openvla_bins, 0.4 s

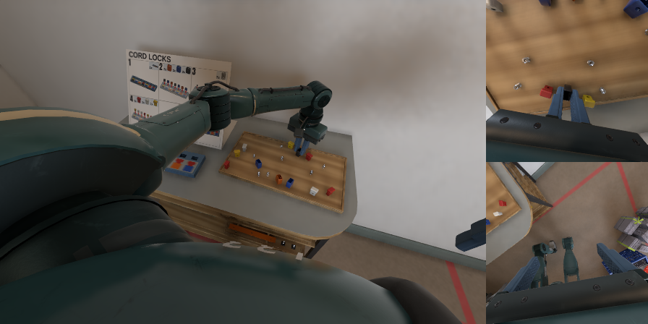R 336 130 220, 0 67 74, 77 47 -43, 110. L 203 -44 680, 0 67 74, -68 -54 49, 14. Base. Head 40 48. Camera 1282, 0 -67 -74

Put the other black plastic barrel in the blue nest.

128 128 128 128 128 128 255 128 117 116 128 128 128 1 128 128 128 128 128
